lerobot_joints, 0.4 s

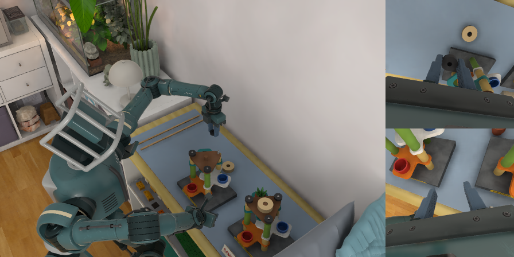R joints 118 4 -139 103 -101 -3 36, 436 105 126, 15 69 -71, 98 -22 0, 53. L joints 93 86 -82 102 -87 101 66, 380 472 212, 0 0 -100, 76 -65 0, 29. Torso joints 322. Base. Camera 654 -850 1480, -20 71 -68, 97 24 -3
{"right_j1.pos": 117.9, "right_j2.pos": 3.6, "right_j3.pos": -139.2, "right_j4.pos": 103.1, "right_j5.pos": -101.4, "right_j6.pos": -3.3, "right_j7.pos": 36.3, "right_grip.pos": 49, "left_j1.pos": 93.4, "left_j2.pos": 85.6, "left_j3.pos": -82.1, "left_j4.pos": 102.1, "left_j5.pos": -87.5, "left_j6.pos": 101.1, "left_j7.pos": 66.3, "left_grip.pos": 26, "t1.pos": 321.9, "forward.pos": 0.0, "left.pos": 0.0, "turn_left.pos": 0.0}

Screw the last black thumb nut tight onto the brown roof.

{"right_j1.pos": 117.8, "right_j2.pos": 3.6, "right_j3.pos": -139.2, "right_j4.pos": 103.1, "right_j5.pos": -101.4, "right_j6.pos": -3.2, "right_j7.pos": 36.3, "right_grip.pos": 49, "left_j1.pos": 94.6, "left_j2.pos": 78.4, "left_j3.pos": -79.6, "left_j4.pos": 103.8, "left_j5.pos": -85.2, "left_j6.pos": 104.2, "left_j7.pos": 92.4, "left_grip.pos": 21, "t1.pos": 321.9, "forward.pos": 0.1, "left.pos": -0.1, "turn_left.pos": 0.0}
